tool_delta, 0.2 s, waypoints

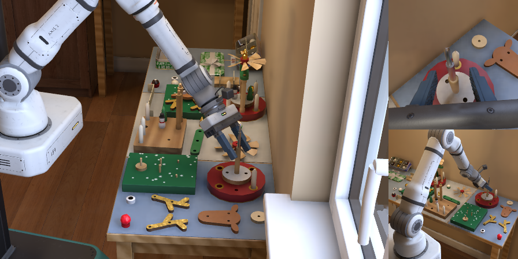R 141 938 1477, 53 69 -50, -68 -1 -74, 48. Camera 1052, 1 51 86, 100 -2 0

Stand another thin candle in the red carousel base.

R492501473501499501500
